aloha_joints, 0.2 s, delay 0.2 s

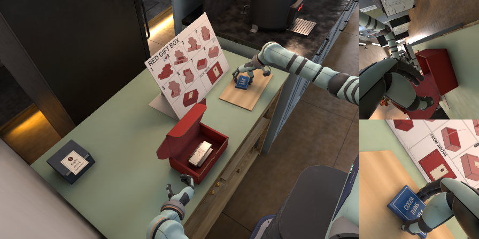R joints 30 48 -2 74 80 -74 0, 573 -444 21, 0 0 -100, 96 27 0, 52, tips 13 7 104, 18 71 106, 3 71 105. L joints 18 22 8 113 106 -95 -91, 490 177 114, 79 -38 -48, 44 90 1, 35, tips 12 -16 104, 18 -63 105, 3 -63 106. Torso joints 221. Base. Camera 237 406 853, 42 -47 -78, -80 -60 -7
[0.312, 0.376, 0.136, 1.966, 1.850, -1.654, -1.595, 0.43, 0.012, -0.016, 0.104, 0.018, -0.063, 0.105, 0.003, -0.063, 0.106, 0.527, 0.844, -0.030, 1.283, 1.389, -1.285, 0.004, 0.64, 0.013, 0.007, 0.104, 0.018, 0.071, 0.106, 0.003, 0.071, 0.105, 0.221, 0.000, 0.000, 0.000]

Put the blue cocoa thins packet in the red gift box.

[0.312, 0.377, 0.137, 1.967, 1.851, -1.654, -1.595, 0.43, 0.012, -0.015, 0.104, 0.018, -0.063, 0.106, 0.003, -0.063, 0.106, 0.517, 0.903, -0.035, 1.446, 1.417, -1.383, 0.191, 0.44, 0.014, 0.022, 0.103, 0.018, 0.062, 0.105, 0.003, 0.066, 0.104, 0.221, 0.000, 0.000, 0.000]
